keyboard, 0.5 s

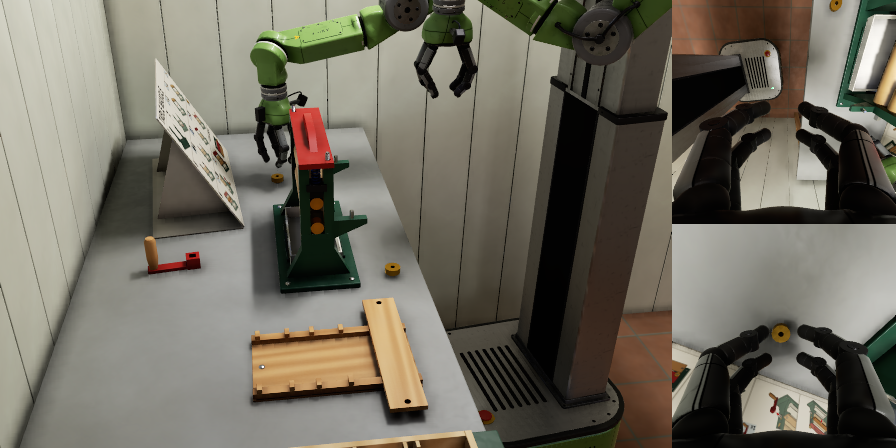R -145 697 1580, 2 100 -1, 67 -1 -74, 30, tips 19 -23 147, 18 23 147, -18 23 147, -18 -23 147. L 209 464 1381, 1 100 1, -99 1 -10, 30, tips 19 23 146, 18 -23 146, -18 -23 146, -18 23 146. Base. Camera 763, -1 49 87, 100 1 0

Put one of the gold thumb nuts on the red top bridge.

R> a3 f8 w1 q1
